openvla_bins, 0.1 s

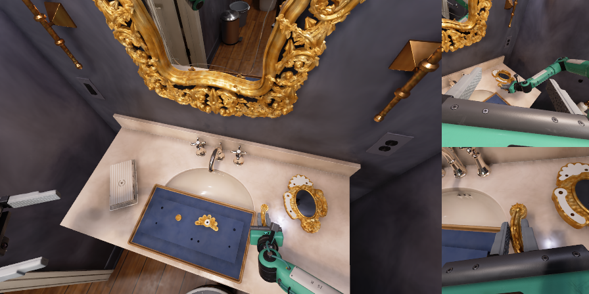R 168 278 818, 9 -40 91, 100 2 -9, 20. L -306 138 357, 95 -17 27, 30 73 -61, 110. Camera 947, -8 -50 -86

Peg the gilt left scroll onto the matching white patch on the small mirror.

143 121 131 127 125 122 0 128 128 128 128 128 128 255
